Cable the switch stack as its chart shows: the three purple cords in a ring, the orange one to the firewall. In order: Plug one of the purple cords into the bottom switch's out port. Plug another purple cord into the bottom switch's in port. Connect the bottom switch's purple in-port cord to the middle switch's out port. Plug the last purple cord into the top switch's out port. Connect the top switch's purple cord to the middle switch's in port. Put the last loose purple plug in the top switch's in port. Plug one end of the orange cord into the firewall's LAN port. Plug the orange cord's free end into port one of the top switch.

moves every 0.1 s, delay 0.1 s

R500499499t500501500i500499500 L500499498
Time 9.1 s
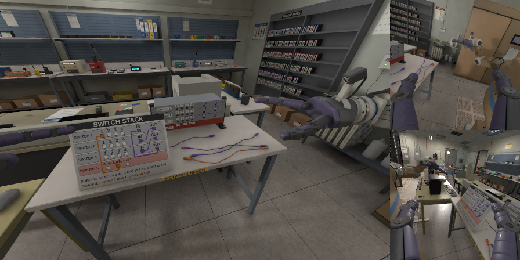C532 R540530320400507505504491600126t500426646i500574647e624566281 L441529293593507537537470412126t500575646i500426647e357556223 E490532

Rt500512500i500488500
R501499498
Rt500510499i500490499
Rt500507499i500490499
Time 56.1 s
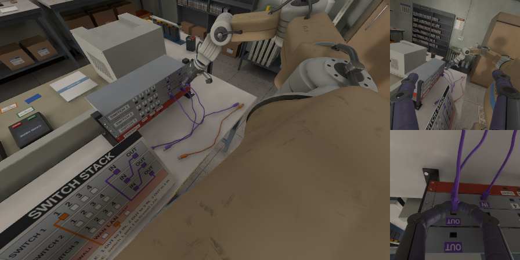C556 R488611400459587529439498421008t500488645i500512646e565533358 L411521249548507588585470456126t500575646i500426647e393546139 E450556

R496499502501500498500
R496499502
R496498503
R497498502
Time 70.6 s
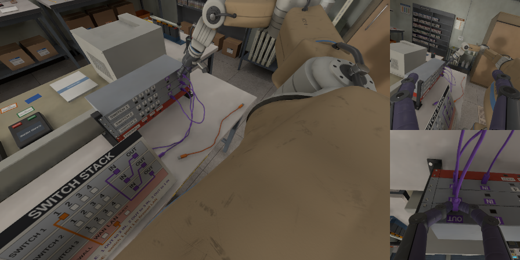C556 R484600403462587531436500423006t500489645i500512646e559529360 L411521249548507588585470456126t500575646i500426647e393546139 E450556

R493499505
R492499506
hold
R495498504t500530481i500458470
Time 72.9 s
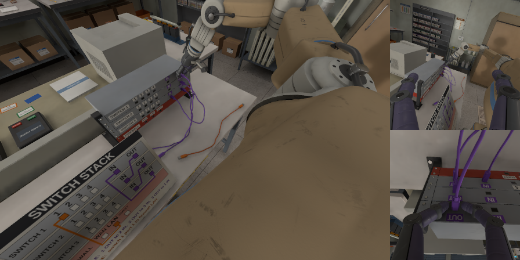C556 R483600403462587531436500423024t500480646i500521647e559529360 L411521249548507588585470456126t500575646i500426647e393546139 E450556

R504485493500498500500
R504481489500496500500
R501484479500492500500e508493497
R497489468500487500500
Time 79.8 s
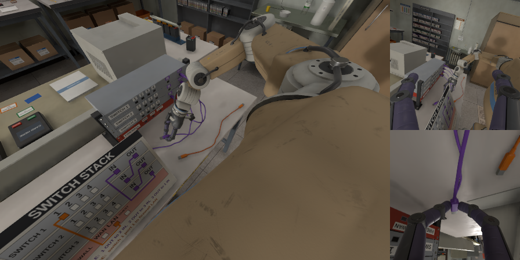C556 R467632338453586481530496405008t500487646i500512646e544544361 L411521249548507588585470456126t500575646i500426647e394546139 E450556

R519476543497530499500t500525486i500469482
R519475544497530499500t500528484i500465479
R518475543497530500500t500530481i500462475
R517475542497530500500t500531480i500460473
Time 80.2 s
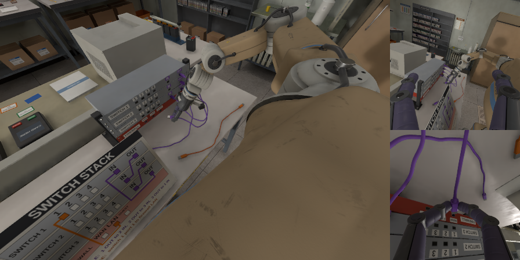C556 R475621357450586499486491401007t500487646i500511645e559538360 L411521249548507588585470456126t500575646i500426647e393546139 E450556

R516476541497529500500
R510480538498526500500
R503485534499522501500
R495491525499516501500
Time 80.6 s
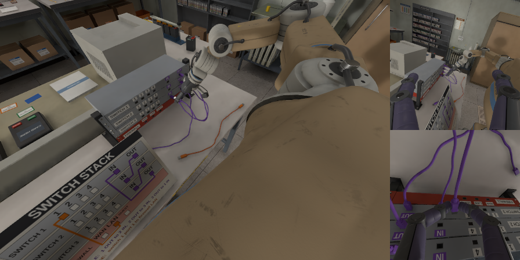C556 R480612375452586516447487416007t500488645i500511645e565535358 L411521249548507588585470456126t500575646i500426647e393546139 E450556

R491495519499512500500t500526486i500466480
R491498511500507500500t500520490i500474487
R493499505500504500500t500515493i500482492e489497504
R497499502e492497502
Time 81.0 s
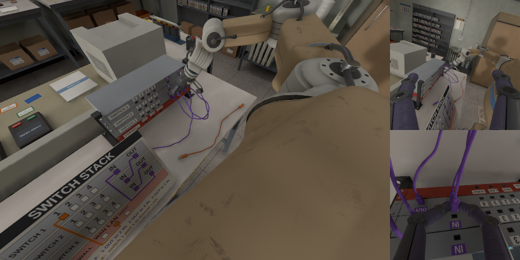C556 R477611383455586522435485425008t500487645i500512645e561535359 L411521249548507588585470456126t500575646i500426647e394546139 E450556

Ri500481492e497498502
hold
hold
hold
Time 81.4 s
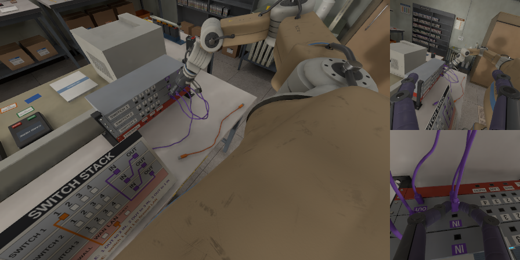C556 R476611384455586523434485426008t500487645i500512646e559534360 L411521249548507588585470456126t500575646i500426647e393546139 E450556

hold
hold
R501499498
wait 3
R500498500500499501500
R500498502499498501500
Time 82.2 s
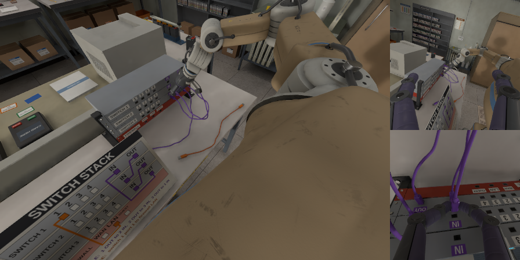C556 R476611383455586522435485426008t500487645i500512646e559534360 L411521249548507588585470456126t500575646i500426647e393546139 E450556

R499498503498497502500
R498498504498496502500
R497498504498497502500
R496497504499498502500
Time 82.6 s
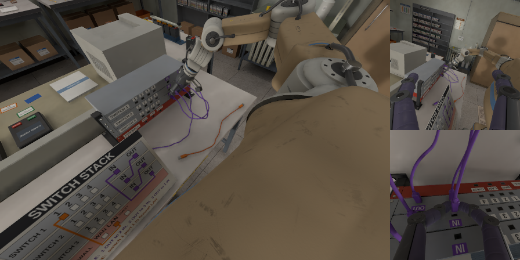C556 R475611385452586518439482423008t500487645i500512646e560534360 L411521249548507588585470456126t500575646i500426647e393546139 E450556

R496497504
R497498503
R497499502
hold
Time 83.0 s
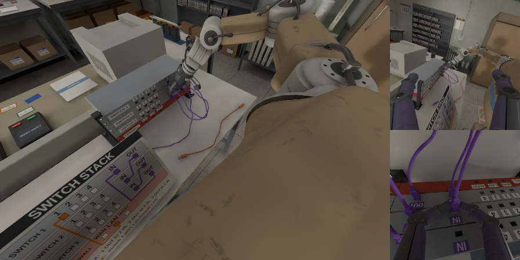C556 R473611387451585517440480423008t500487645i500512646e559534360 L411521249548507588585470456126t500575646i500426647e393546139 E450556

hold
hold
R500499500
R498499501
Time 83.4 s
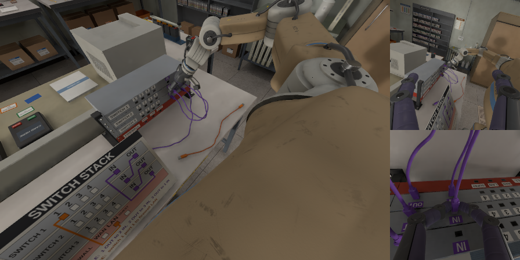C556 R473611387451585517440480423008t500487645i500512646e558534360 L411521249548507588585470456126t500575646i500426647e393546139 E450556

R497499503
R495498504500500500500t500518491i500476488
R493498506t500521489i500471485
R492498507t500524487i500467481
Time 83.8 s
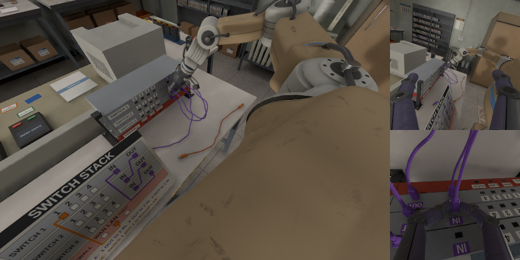C556 R472611388451586516440480423008t500488645i500512646e556534361 L411521249548507588585470456126t500575646i500426647e393546139 E450556

R491498507t500526486i500463477
R495498504t500528483i500460473
Rt500529482i500458471
R498497502
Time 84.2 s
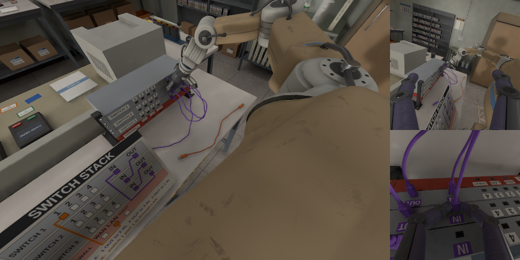C556 R470612389451586516440480423007t500489645i500512646e554534361 L411521249548507588585470456126t500575646i500426647e393546139 E450556

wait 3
R499497501
R500496500
R502496499
R502496498
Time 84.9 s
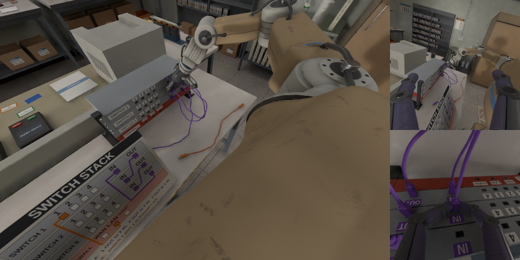C556 R470612389451586516440480423007t500489645i500512646e554534361 L411521249548507588585470456126t500575646i500426647e393546139 E450556

hold
hold
Rt500516492i500476488
Rt500500499i500499500
R501497500t500498500i500502500
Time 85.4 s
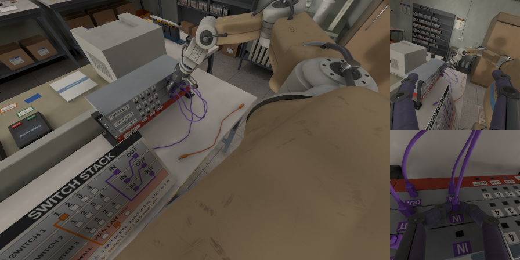C556 R470612388451586516440480423007t500488645i500512646e555534360 L411521248548507588585470456126t500575646i500426647e394546138 E450556

Rt500497500i500504500
Rt500493500i500507500
R501498499t500492501i500508500
R503495497i500506500
